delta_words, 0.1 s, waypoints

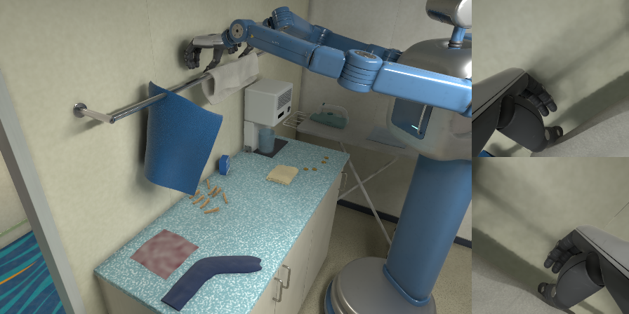R 4 394 1658, -37 90 22, -77 -43 47, 34, tips 21 40 176, 30 95 178, 5 95 178, -18 95 173, -40 96 155. L -146 395 1419, -36 91 22, 77 42 -47, 34, tips 21 -39 177, 30 -93 178, 5 -95 178, -17 -93 172, -40 -96 155. Camera 1034, 0 51 86, 100 0 0

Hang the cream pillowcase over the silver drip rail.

R up 3 open 2t500498500i500501500m500500500r500502499l500503500 L up 3 open 4t500502500i500498500m500499500r500497500l500497500
